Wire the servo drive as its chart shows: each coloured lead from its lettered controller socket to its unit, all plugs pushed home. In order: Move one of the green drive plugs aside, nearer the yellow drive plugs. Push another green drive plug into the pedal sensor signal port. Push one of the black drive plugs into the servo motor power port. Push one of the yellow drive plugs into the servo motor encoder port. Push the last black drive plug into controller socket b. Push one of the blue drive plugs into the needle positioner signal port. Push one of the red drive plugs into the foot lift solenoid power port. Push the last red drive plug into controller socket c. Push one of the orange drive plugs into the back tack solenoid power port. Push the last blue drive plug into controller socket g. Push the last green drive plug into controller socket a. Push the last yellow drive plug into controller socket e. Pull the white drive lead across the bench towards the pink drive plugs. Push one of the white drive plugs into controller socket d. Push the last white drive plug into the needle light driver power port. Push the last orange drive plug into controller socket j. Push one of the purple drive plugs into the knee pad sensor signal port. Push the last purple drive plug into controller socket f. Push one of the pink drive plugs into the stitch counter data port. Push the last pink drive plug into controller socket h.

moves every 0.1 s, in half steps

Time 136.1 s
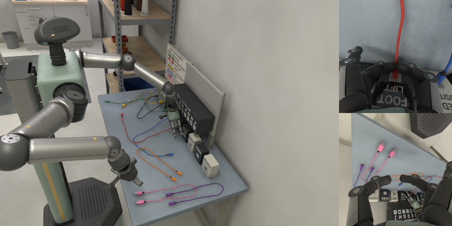C535 R476715420515592535419492557016t500482629i523602629m500516630r477603629e402621365 L527745553513599496462509592000t500510629i523423646m500493630r477416643e451644573

L499498502
hold
hold
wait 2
L497498500
hold
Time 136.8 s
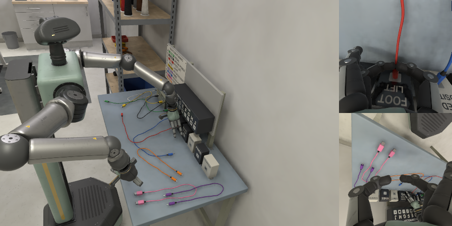C535 R476715420515592535419492557016t500482629i523602629m500516630r477603629e402621364 L527745553513599496462509592000t500510629i523423646m500493630r477416643e451644574

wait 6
Li500500499m500521485
L500496503t500491494i500493496m500515490r500492495
L502496504t500500498i500483490m500502497r500485490
Lt500507501i500477486m500493500r500488491
Lt500508501i500483489m500491500r500487489
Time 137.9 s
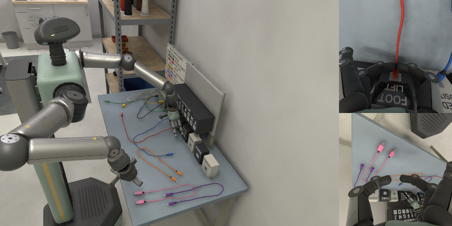C535 R476715420515592535419492557016t500482629i523602629m500516630r477603629e402621364 L527745553513599496463509592005t500513629i523404635m500490630r477406636e451644573

Lt500508501i500489492m500490501r500490492
Lt500507500m500495500r500490492
Lm500499500
Lt500501500r500497497
Lt500498500i500498498
